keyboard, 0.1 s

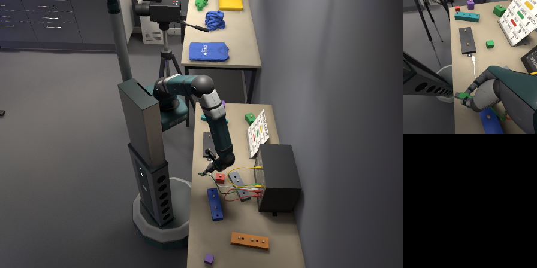R 38 1285 930, -67 73 -14, 44 54 72, 1, tips 15 34 124, 16 56 125, 7 45 63. Base. Camera 1423, 1 73 69, 100 -2 0

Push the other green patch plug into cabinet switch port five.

> d11 r11 w1 k4 e5 l1 x1
